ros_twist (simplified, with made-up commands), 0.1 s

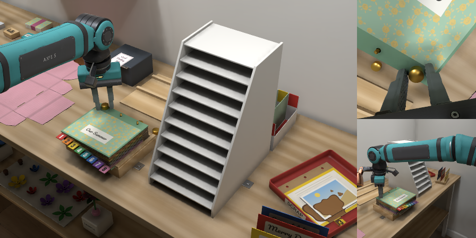R 843 -24 95, 0 -1 -100, -58 81 -1, 26. Base. Camera -3 -709 884, 69 37 -62, 46 -89 -2

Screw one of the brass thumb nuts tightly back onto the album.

twist: {linear: {x: 0.001, y: 0.004, z: 0.004}, angular: {x: 0.01, y: 0.03, z: 2.09}}
gripper: {position: 0.026}
cmd_vel: {linear: {x: 0.000, y: 0.000}, angular: {z: 0.00}}
